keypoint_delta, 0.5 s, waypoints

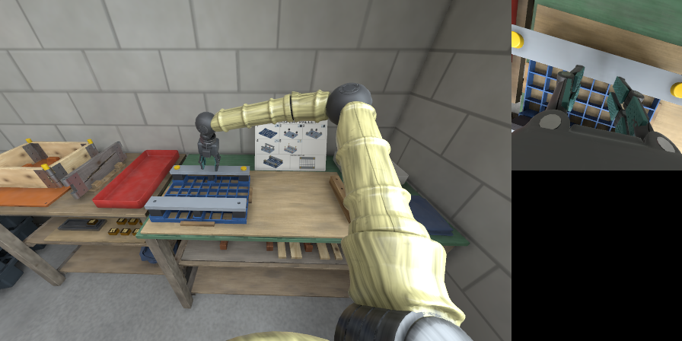R -217 473 736, -13 96 25, 99 14 -2, 52. Base. Head -31 35. Camera 627, 0 57 82, 100 0 0

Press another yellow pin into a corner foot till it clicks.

R692500449509499517509494517 B500500500 E501500
